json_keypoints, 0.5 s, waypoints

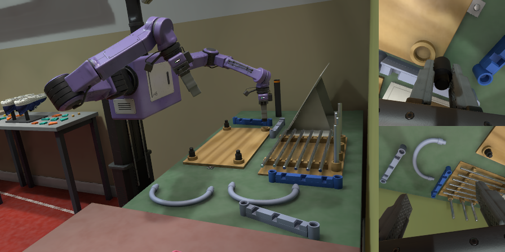R 426 -278 369, 32 22 -92, -56 83 1, 94. L 446 465 73, 0 1 -100, -26 97 1, 25. Base. Camera 909 -1212 543, -46 84 -27, 89 45 -12
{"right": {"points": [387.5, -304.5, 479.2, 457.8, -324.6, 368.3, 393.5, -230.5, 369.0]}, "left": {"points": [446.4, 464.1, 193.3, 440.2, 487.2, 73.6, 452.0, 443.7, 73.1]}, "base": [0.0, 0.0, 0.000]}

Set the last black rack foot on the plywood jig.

{"right": {"points": [387.4, -304.6, 479.2, 457.7, -324.7, 368.3, 393.4, -230.5, 369.1]}, "left": {"points": [455.6, 431.9, 182.3, 453.1, 442.4, 62.4, 458.3, 423.1, 62.2]}, "base": [-0.2, 0.0, 0.001]}
